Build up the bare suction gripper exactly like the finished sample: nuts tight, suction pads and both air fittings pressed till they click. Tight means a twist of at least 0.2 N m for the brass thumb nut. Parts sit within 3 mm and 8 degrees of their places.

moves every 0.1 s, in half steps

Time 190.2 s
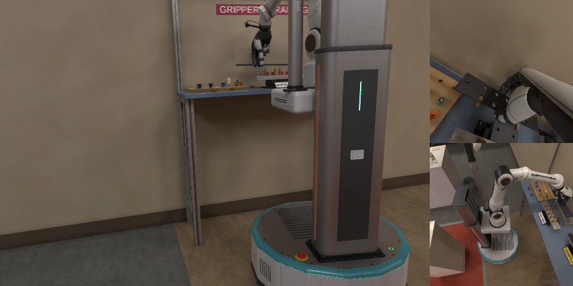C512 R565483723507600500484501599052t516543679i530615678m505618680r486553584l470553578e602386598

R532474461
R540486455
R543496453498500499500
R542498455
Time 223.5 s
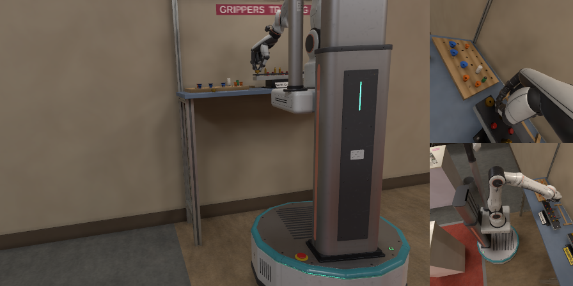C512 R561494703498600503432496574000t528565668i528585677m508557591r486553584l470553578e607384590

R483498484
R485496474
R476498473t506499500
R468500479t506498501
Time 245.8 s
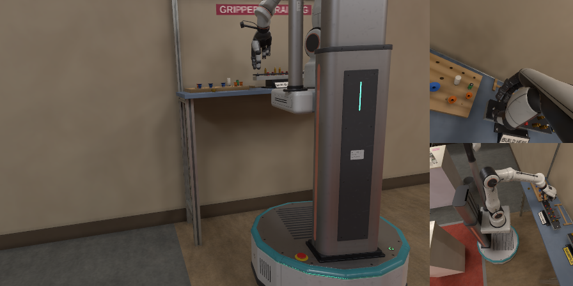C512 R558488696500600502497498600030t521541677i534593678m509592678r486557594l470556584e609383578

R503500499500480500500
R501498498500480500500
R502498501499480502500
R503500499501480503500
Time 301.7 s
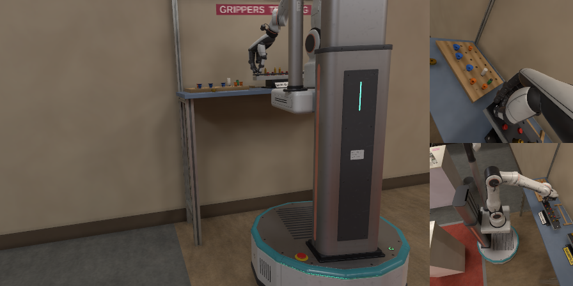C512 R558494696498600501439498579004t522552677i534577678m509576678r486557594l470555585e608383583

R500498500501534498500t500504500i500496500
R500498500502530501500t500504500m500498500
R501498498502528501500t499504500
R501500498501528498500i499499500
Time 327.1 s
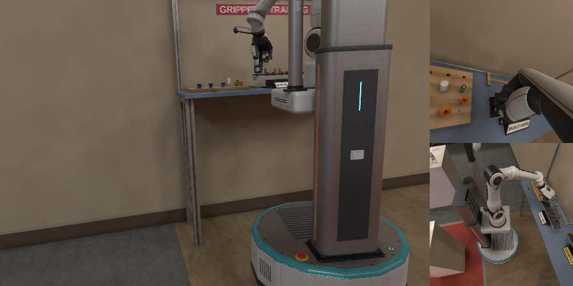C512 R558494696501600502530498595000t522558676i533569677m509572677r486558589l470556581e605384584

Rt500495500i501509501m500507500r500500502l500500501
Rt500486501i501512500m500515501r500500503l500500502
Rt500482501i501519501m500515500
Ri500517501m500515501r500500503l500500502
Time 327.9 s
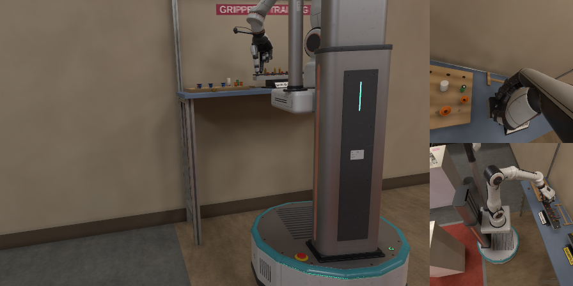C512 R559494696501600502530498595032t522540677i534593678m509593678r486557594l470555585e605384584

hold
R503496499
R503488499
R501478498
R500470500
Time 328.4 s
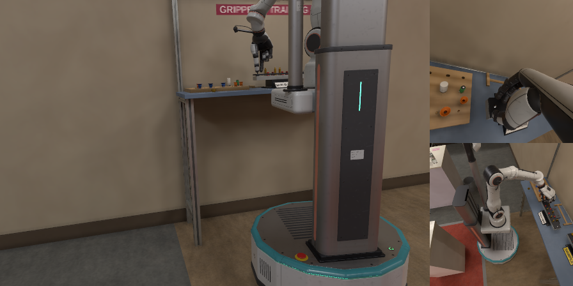C512 R559491696501600502530498595032t522540677i534593678m509593678r486557594l470555585e605384583

R500474500
R503488499
hold
hold
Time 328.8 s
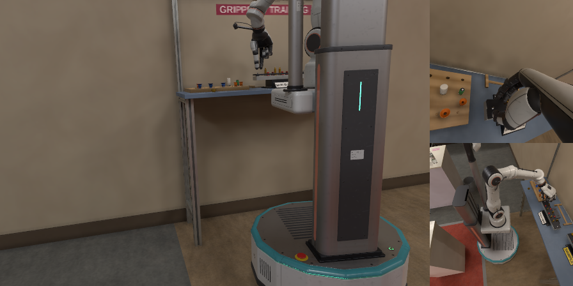C512 R559488696501600502530498595032t522540677i534593678m509593678r486557594l470555585e606383582

R501498498
Rt509497500i496502500m497491500r499499493l500499494
Rm497485494
Rm498485494r500498493
Rm500485493r500498495l501499497
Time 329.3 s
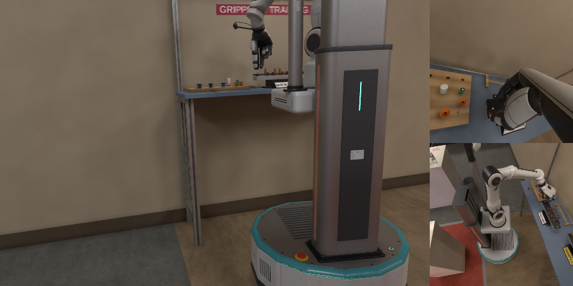C512 R558488696501600502530498595029t530537677i530595678m506580674r486555587l469554579e606383582

Rm501486492r500498496
Rm501486492
Rm500487491
Rm500488490
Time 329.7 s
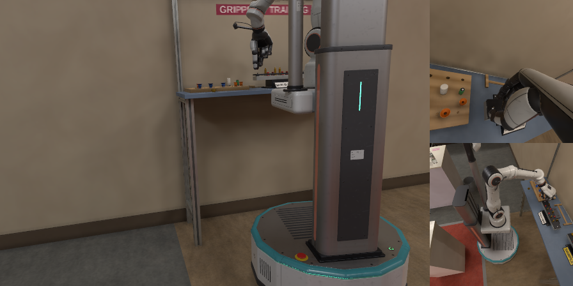C512 R558488696501600502530498595021t531537677i530595678m508563664r486554584l470553577e606383582

Rm499488490
Rm499489489
Rm501489489
Rm501490489
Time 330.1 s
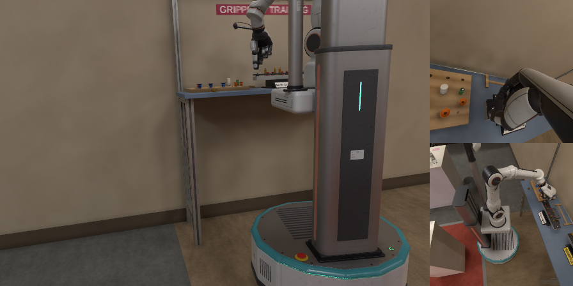C512 R558488696501600502530498595013t531537677i530595678m506548650r486554584l470553577e606383582

Rm501491488
R496498495m500492489
R482496488500498500500m500495491
R460498477500496500500m500498493
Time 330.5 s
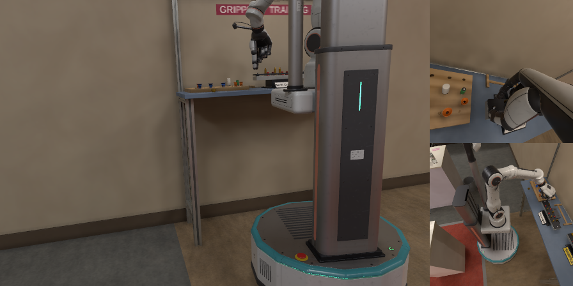C512 R557488694501600502529498596008t531537677i530595678m507537636r486554584l470553577e606383582

R436506463500494500500m500499495
R420514455499492502500m500500495
R412518449499490502500m500500495
R410520448499490502500m500501495
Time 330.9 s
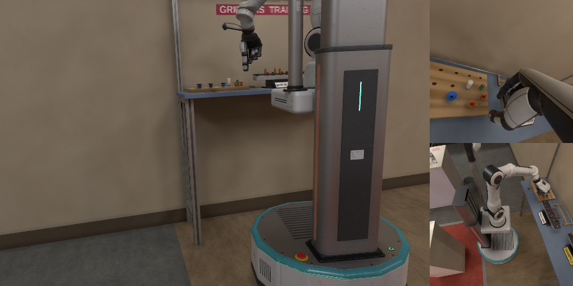C512 R540490685501600502524498597008t531537677i530595678m507537629r486553584l470553577e603384584

R410520448499490502500m500501495
R411522450499490502500m500501495
R411520450499490502500m500501495
R411522450498492504500m500501495
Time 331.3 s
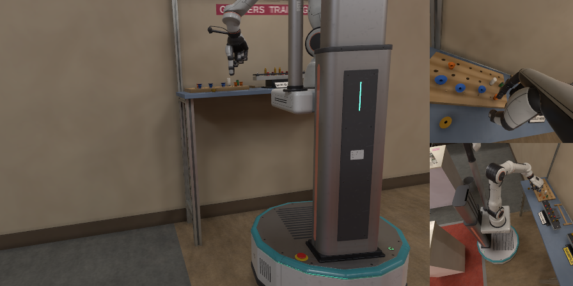C512 R521495674501600503518497598009t531537677i530595678m507538623r486553584l470553577e596385587

R414524449496492503500m500501495
R415530450497490501500m500501495
R421538456499490502500m500501495
R441544466m500502496
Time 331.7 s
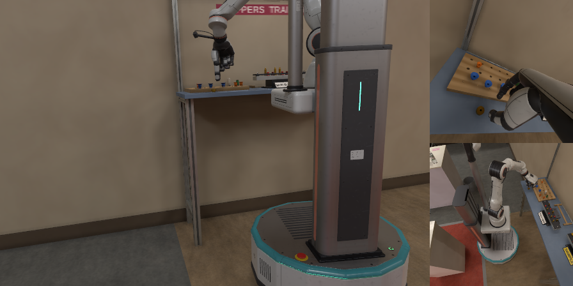C512 R502502663501600503511497599009t531537677i530595678m507539616r486553584l470553577e585387590

R469542481498496504500m500502496
R492532494m500502496
Rm500502496
R502502501m500502496
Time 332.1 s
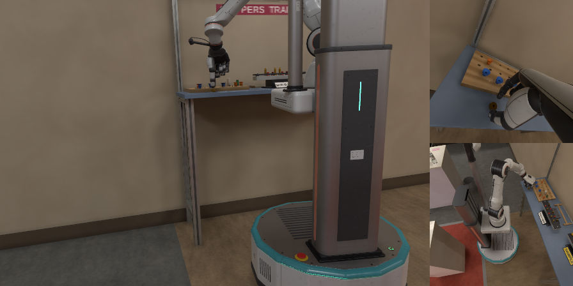C512 R498509660500600502510498600011t531537677i530595678m507542611r486553584l470553577e580389591

Rm500502496
Rm500502496
R503504499m500502496
R503514499m500502496
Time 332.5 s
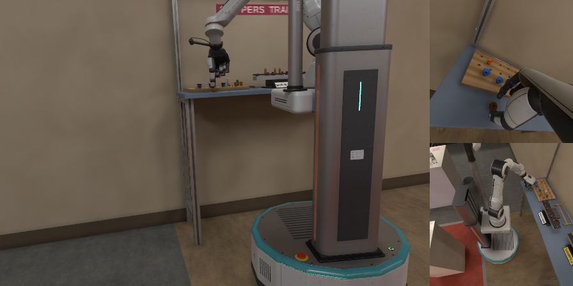C512 R498510661500600502510498600012t531537677i530595678m507545605r486553584l470553577e580389591

R503522499m500502496
R503524499m500503496
R503518499m500503496
Rm500503497
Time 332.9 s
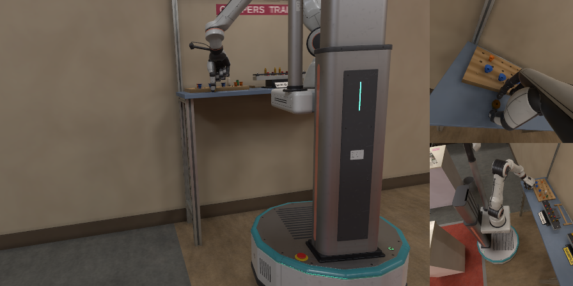C512 R498514661500600502510498600014t531537677i530595678m507548599r486553584l470553577e577390592

R500500500m500503497
Rm500503497
Rm500503497
R503498499t500510501i501493501m500503497
Rm500503497
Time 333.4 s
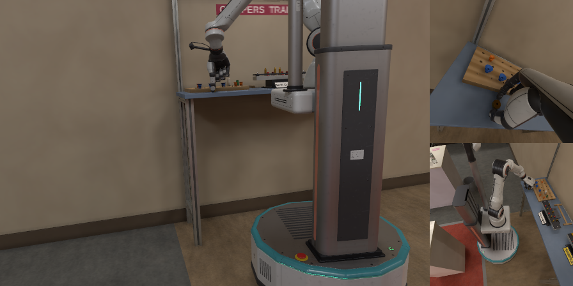C512 R498514661500600502510498600011t531541677i530592679m507553594r486553584l470553577e577390592

Ri500493500m500503496
Rt500504500i499493500m500503497
Rt499505499i499493500
Rt499506498
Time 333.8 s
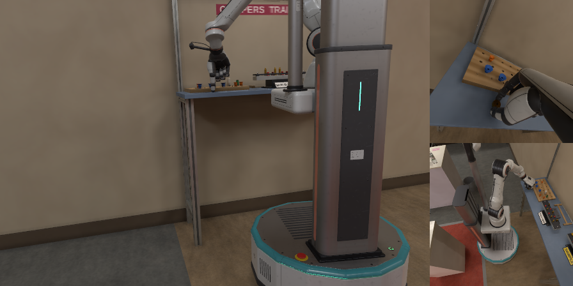C512 R498514661500600502510498600006t530545678i530588680m507557591r486553584l470553577e577390592

Rt499508497i500494499
Rt500509497
Rt501510496
Rt503510497
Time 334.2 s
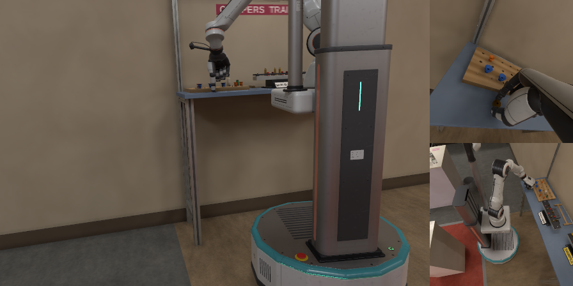C512 R498514661500600502510498600004t530547676i531589681m507557591r486553584l470553577e577390592

hold
hold
R503482499
R504462502
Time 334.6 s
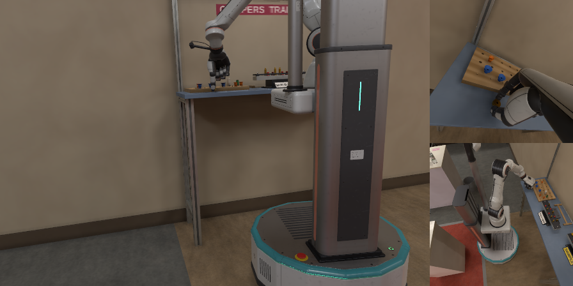C512 R498512660500600502510498600004t531548676i531589681m507557591r486553584l470553577e578390592

R512436507500494500500
R526422514500488500500
R546422524500480500500
R565438535500474500500
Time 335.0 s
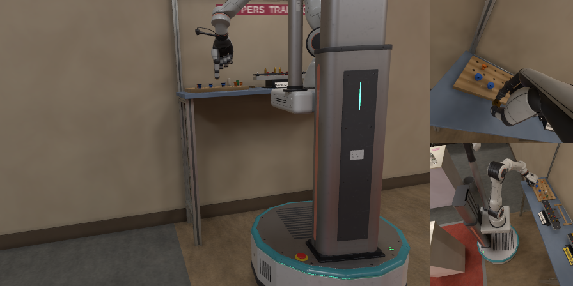C512 R505497665500600502498498600004t532548676i531590681m507557591r486553584l470553577e590386588

R575458542500470500500
R579472544500468500500
R582478546500466500500
R581478543500468500500
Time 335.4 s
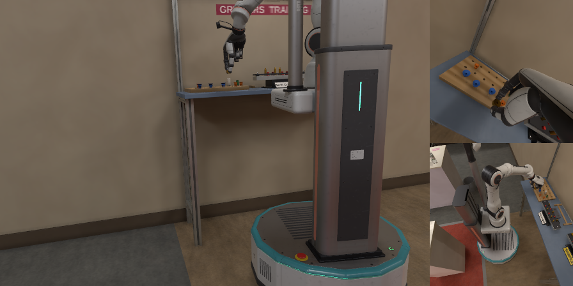C512 R522491675500600501473499596004t532548676i531590681m507557591r486553584l470553577e605384582

R571482538502472501500
R560484532502476501500
R555486529502478501500
R553486528501478498500
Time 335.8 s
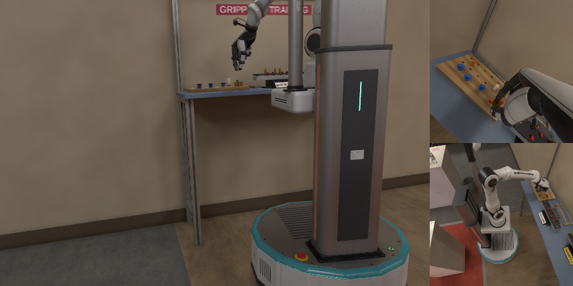C512 R534488682499600501456498590004t532548676i531590681m507557591r486553584l470553577e610383577

R553486528501480498500
R550486529502480501500
R551488527500480500500
R553488528501478498500
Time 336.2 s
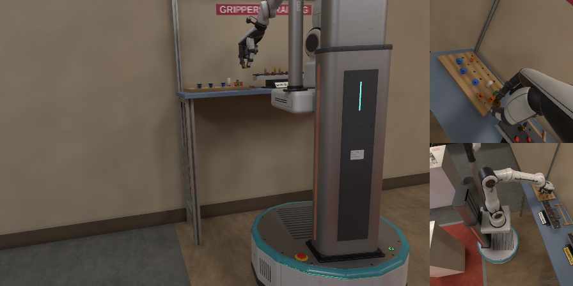C512 R545486688499600501442499582004t532548676i531590681m507557591r486553584l470553577e610383576

R552488530500478500500
R556494530500476500500
R564504534500474500500
R555516529500478500500
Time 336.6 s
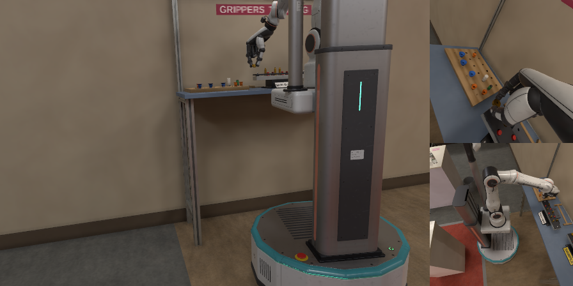C512 R557485696498600501428498570004t532548676i531590681m507557591r486553584l470553577e608383581

R531526519500486500500
R512526507
R504514500
hold
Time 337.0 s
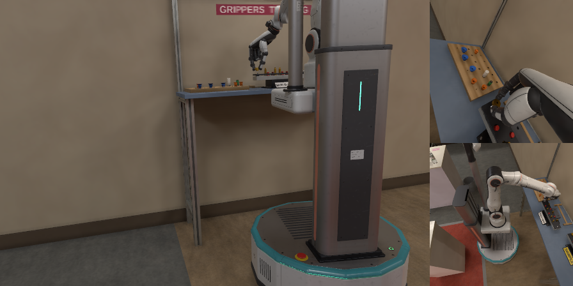C512 R560490698498600501426498567004t532548676i531590681m507557591r486553584l470553577e607384586

hold
hold
R503500495508500502500
R505504491516498504500
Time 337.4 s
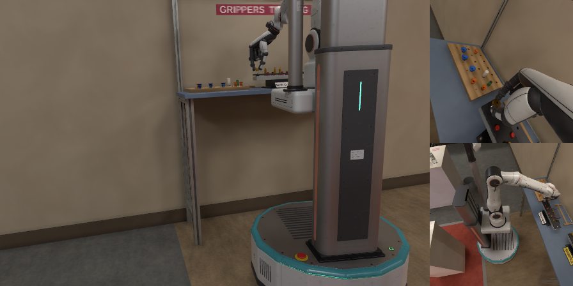C512 R560490697497600505425495566004t532548676i531590681m507557591r486553584l470553577e608384585

R506504489520500506500
R505504491517500507500
R505502496512500504500
hold
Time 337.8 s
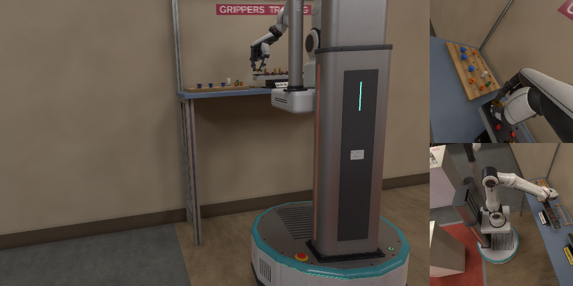C512 R560491697494599515426485565004t532548676i531590681m507557591r486553584l470553577e609383580

hold
R501498498
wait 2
R501500498499500502500
R501502498499500506500
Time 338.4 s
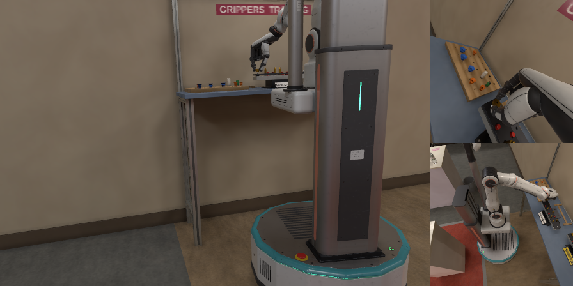C512 R560491697493599515426485565004t532548676i531590681m507557591r486553584l470553577e609383579

R503504499499500506500
R503506499
R501506498
R501506498
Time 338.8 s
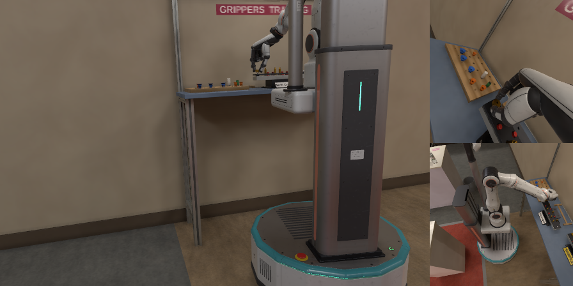C512 R560492697491599514426484565004t532548676i531590681m507557591r486553584l470553577e608383581

R501504498
R501504498
hold
R503502499
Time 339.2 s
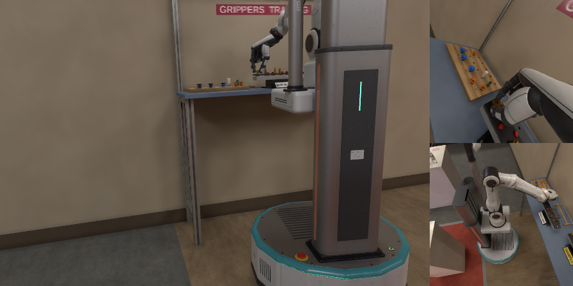C512 R560493696491599514426484565003t532549676i531590681m507557591r486553584l470553577e608383581

hold
R501498498
hold
hold
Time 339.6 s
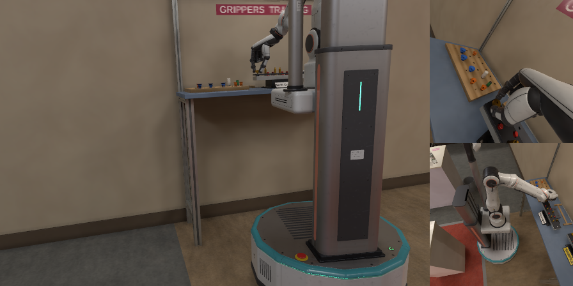C512 R560493696491599514426484565003t532549676i531590681m507557591r486553584l470553577e608383581

hold
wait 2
R502500496500514500500
R502500496500530500500
R501500494501536498500
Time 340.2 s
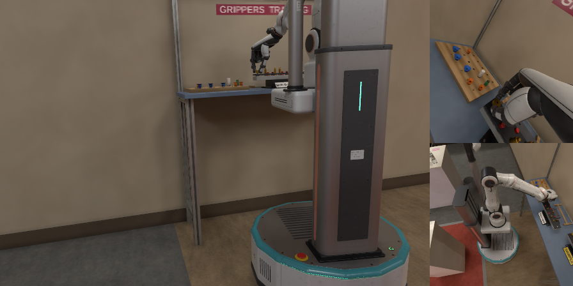C512 R560493696493599515436484575003t531549676i531590681m507557591r486553584l470553577e609383578

R501500494501534498500
R502500496501526498500
R501502498500518500500
R501500498500514500500
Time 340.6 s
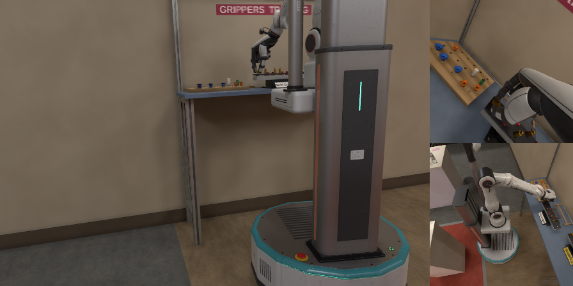C512 R560493696495599516451484586003t531550676i531591681m507557591r486553584l470553577e610383574

R502500496501514498500
R501500498501514498500
R501502498500514500500
R501502498500512500500
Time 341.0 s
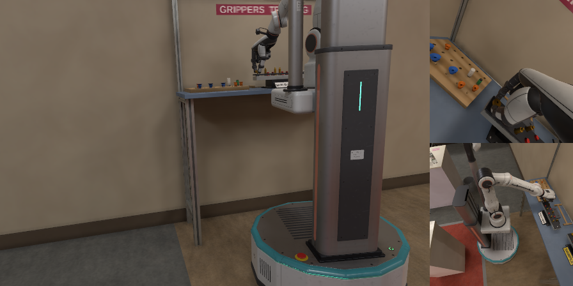C512 R560493695497599517460484590003t531550676i531591681m507557591r486553584l470553577e611384573

R501500498500510500500
R501500498500510500500
R499502497498512499500
R501500498498512499500
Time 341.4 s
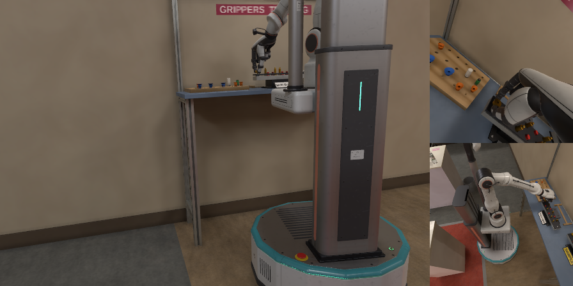C512 R560493695499599516467484593003t530550676i531591681m507557591r486553584l470553577e611384572

R501502498500514500500
R499502497500520500500
R501500498500524500500
R501500498498528499500
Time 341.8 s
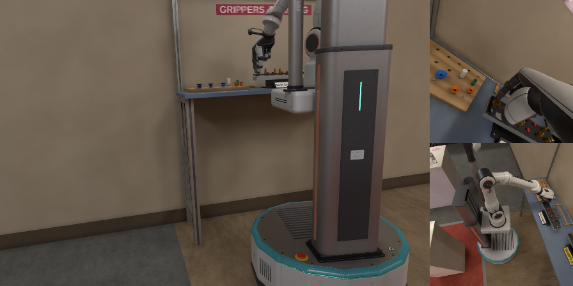C512 R560493695501599517482484597003t531550676i531591681m507557591r486553584l470553577e611384573

R499500497499534497500
R499502497499536497500
R499500497501536498500
R499500497500536500500
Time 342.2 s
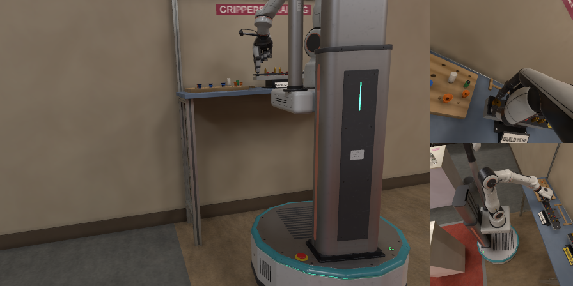C512 R560493694506599516508483598003t531549676i531591681m507557591r486553584l470553577e610383576

R499502497498536499500
R499502497498536499500
R499502497498538499500
R499502497498528499500
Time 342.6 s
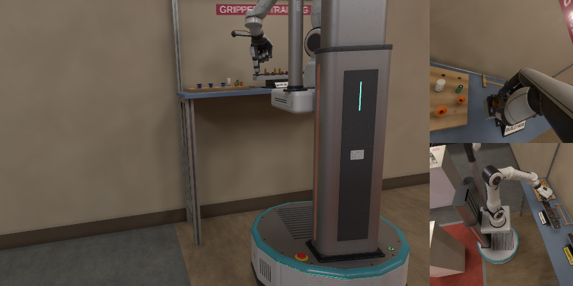C512 R559493694509599514534483593003t531549676i531591681m507557591r486553584l470553577e605384582

hold
R503500499
hold
hold
R503498499
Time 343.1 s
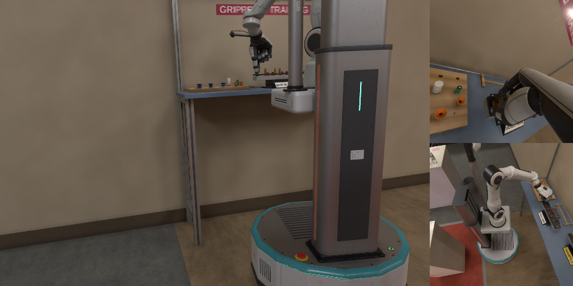C512 R559493694510599513536484592003t531549676i531591681m507557591r486553584l470553577e604384584

R503496499
R503496499500502500500
R503496499
hold
hold
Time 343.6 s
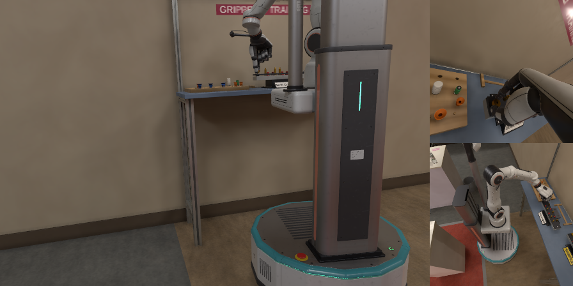C512 R559493694510599513536484592003t531549676i531590681m507557591r486553584l470553577e604384584

Rt503492500i498508500
Rt505487500i497508500
Rt507484499i496508500
Rt501493500i499507499
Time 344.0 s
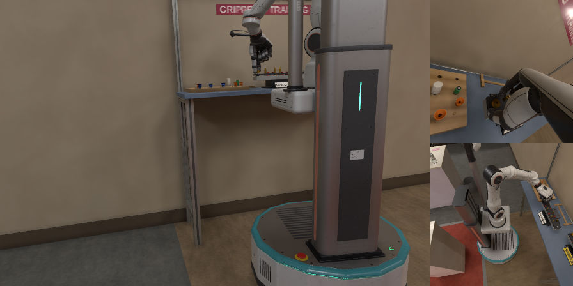C512 R559492694510599513536484592021t537536676i527598681m507557591r486553584l470553577e604384584

Rt496502501i502502499
Rt494505502i503498499
Rt496504501i502493498
Rt498502500
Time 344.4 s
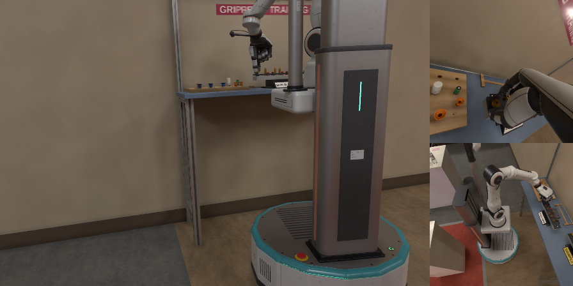C512 R559492694510599513536484592015t532539677i530595679m507557591r486553584l470553577e604384584

hold
hold
R502486501500494500500
R502474501498486499500
R504478500497476501500
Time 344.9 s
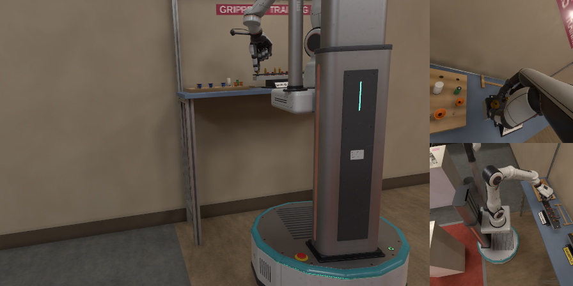C512 R559490694510599513532484594014t531540677i530594678m507557591r486553584l470553577e606383582

R504492502496470503500
R504498502496466503500
R504498502496466503500
R505498503496466503500
